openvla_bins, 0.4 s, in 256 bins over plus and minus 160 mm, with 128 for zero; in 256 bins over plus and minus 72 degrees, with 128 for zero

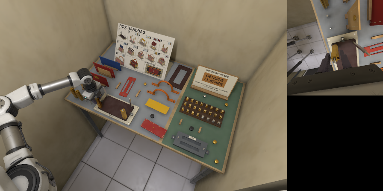R -283 25 1068, 5 54 84, 45 -76 47, 32. Base. Camera 1007, -4 -54 -84

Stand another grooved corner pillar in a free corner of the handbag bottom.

127 109 99 128 128 128 73 128 128 128
